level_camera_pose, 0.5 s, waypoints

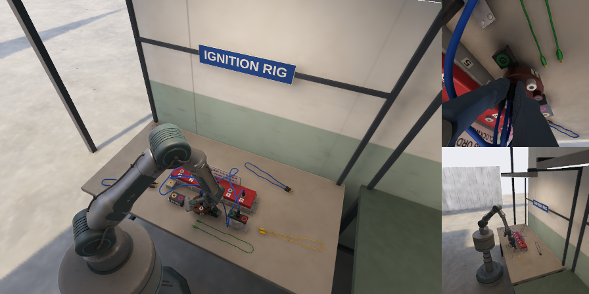R -55 1093 655, -16 93 34, -94 -4 -34, 12. Base. Camera 1179, 1 71 70, 100 -2 0
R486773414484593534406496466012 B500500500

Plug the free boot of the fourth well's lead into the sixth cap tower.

R486773414484592535406496466027
